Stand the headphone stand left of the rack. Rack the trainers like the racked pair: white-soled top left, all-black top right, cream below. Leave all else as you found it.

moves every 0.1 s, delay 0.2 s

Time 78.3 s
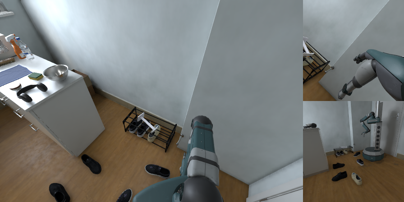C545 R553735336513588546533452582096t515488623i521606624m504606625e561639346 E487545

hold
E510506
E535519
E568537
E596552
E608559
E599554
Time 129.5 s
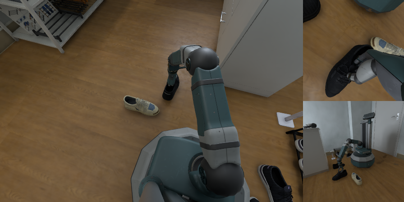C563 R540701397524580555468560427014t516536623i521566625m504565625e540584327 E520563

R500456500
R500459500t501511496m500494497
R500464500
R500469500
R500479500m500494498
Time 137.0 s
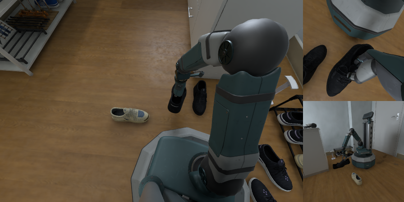C563 R543671357524580555469560427012t515536623i521564625m505563625e541543295 E520563

B528498417
B527498418
B525498421
B524498422
B523498427
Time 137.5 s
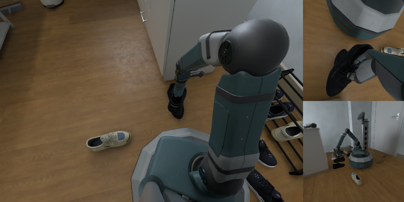C563 R543671357524580555469560427012t516536623i521564625m505563625e543543296 E520563

B522498432
B521498436
B519498442
B517498447
R499499500 B515498453
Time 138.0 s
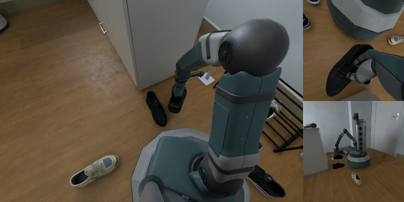C563 R543671357524580555469560427012t516536623i521564625m505563625e541543295 E520563

B513499459
B511499466
B509499471
B507499476
R499499500500499500500 B504499483
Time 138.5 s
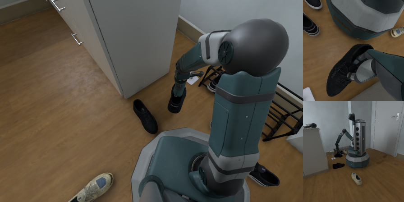C563 R542671357524580555469560427012t516536623i521564625m505563625e543543296 E520563

B502499490
hold
hold
hold
R506497498500511500500 B500500500
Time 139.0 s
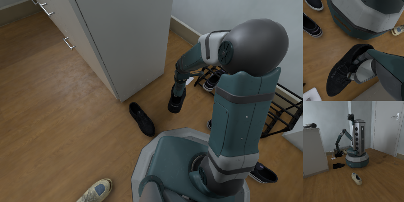C563 R542671357523580556469560426012t516536623i521564625m505563625e543543296 E520563

R514495496500524500500
R520493494500535500500
R524491494500541500500
R528490494501548500500
R531489493501554500500
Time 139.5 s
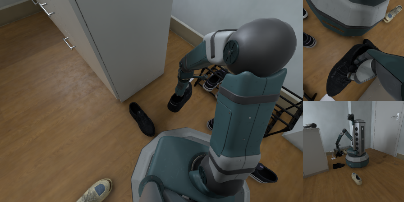C563 R551669354545580540440560447012t516536623i521564625m505563625e546542295 E520563

R533489492500556500500
R534489492500557500500
R534490491500557500500
R534490491501557500500t500510497
R534490491501556500500
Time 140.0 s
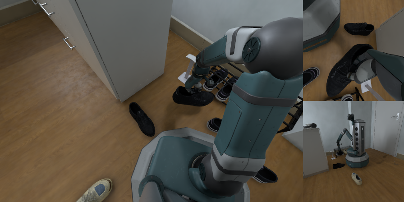C563 R567664349559580491421560514012t516536623i521564625m505563625e553541294 E520563

R535490489501556500500
R536490487500557500500
R535490486500557500500
R535490486501557500500
R536490484501557500500
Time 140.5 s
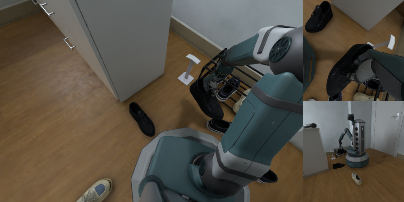C563 R585659340517580443478559577012t515536624i521564625m505563625e565539288 E520563

R535490482501556500500
R535490480501556500500
R534490479501556500500
R533490477501557501500
R532490476501557500500
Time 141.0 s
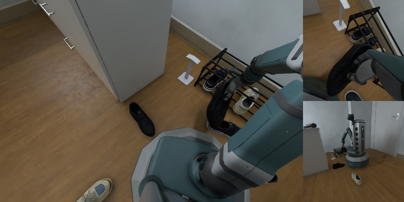C563 R601654331461581457555558560012t515536624i521564625m505563625e572536279 E520563

R531490474501557500500
R530490473501556501500
R529490473501556501500t502511496i500494498
R527490472501556501500
R526489471501556500500
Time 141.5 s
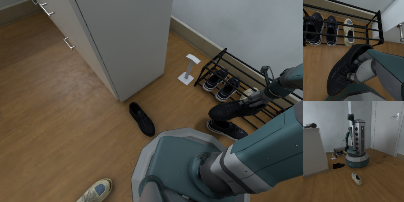C563 R615650321442581507581559494012t515536624i521564625m505563625e573533270 E520563

R525489472501556500500
R524490472501557500500
R524490472502557500500
R523489471502556501500
R522489472502556501500
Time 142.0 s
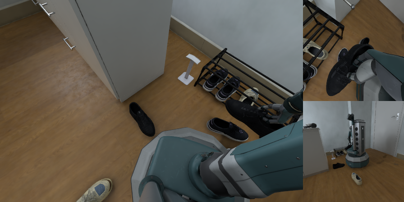C563 R631644307482579558530561427012t516536623i521564625m505563625e570530260 E520563

R522489473502557501500
R524489475502557501500
R528490481502554501500
R541497504501538501500
R554504530501522500500
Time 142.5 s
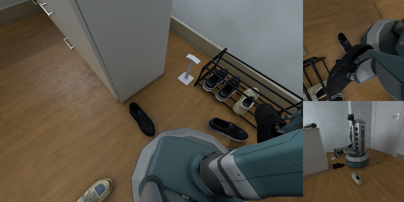C563 R646639294539577550455563437012t516536623i521564625m505563625e570530256 E520563

R558509545501509500500
R554509548
R550509546
R546509543
R541507539
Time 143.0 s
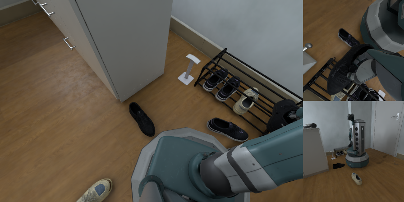C563 R673643313548578541442563448012t516536623i521564625m505563625e594543271 E520563

R536506535501500499500
R532506531
R528507527
R523509522t500510497i500493498
R517512517
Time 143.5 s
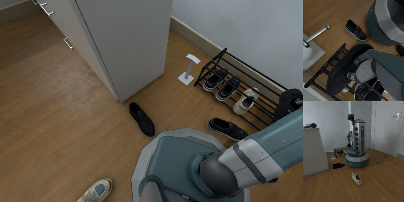C563 R691646329548577541442563449012t516536623i521564625m505563625e606558281 E520563

R510514510500501499500
R504513504
R501507501
hold
hold
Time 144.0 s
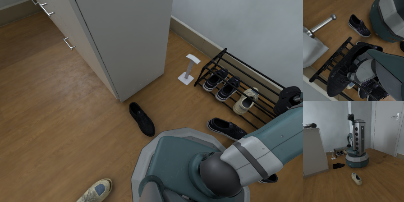C563 R697652335549577541442564450012t515536624i521564625m505563625e613570286 E520563

hold
R500501500t500505498i500496499m500497499
Rt500499500i500500501m500499500
Rt500498500i500502500m500502500
Rt500496500i500504500m500504500
R500499500500500500500t500486501i500511500m500511500
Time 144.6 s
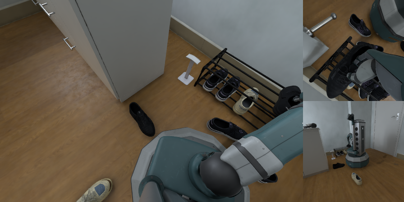C563 R697653335549577541442564450013t516535624i521565625m505563625e613570286 E520563

R500499500t500483501i500515500m500514500
Rt500487501m499512500
Rt500494500i500502500m499503500
Ri500496500
Ri500495500m500497500
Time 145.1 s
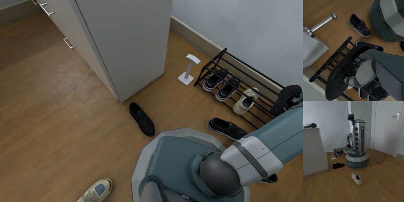C563 R697653335549577541442564450044t516519625i521580625m504578625e613570286 E520563

R497495497
R493486493
R488475488500501500500
R484466484
R483458482500500500500
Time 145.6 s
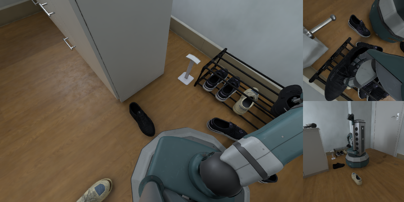C563 R696650334549577541442564450043t516518625i521576625m504576625e612567285 E520563

R484452483500498500500
R482463476499492500500
R477489465498484501500
R473512456498478501500
R472522453498476500500
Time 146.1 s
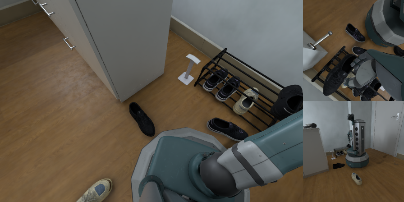C563 R686630323547576545446564446043t516518625i521576625m504576625e599548274 E520563

R472524453498475500500
R474526453498474501500
R477528453498472501500
R479529454498472501500
R480530454498471501500
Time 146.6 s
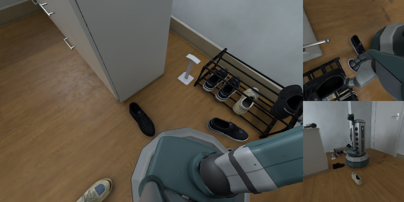C563 R671642299523578558476562426043t516518625i521576625m504576625e591539262 E520563

R482531454499470501500
R485532454499469501500
R488532455499469501500
R491532457499470501500
R494530459499471501500
